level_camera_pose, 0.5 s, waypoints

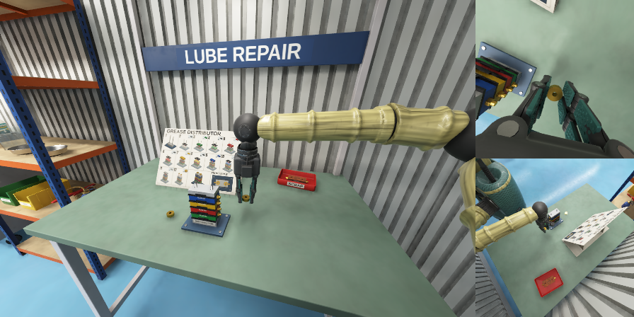R 28 324 462, -1 100 0, 100 1 -6, 25. Base. Camera 434, 0 38 93, 100 0 0
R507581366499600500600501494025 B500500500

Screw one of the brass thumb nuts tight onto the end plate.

R492556366500600500587500548015 B501500500
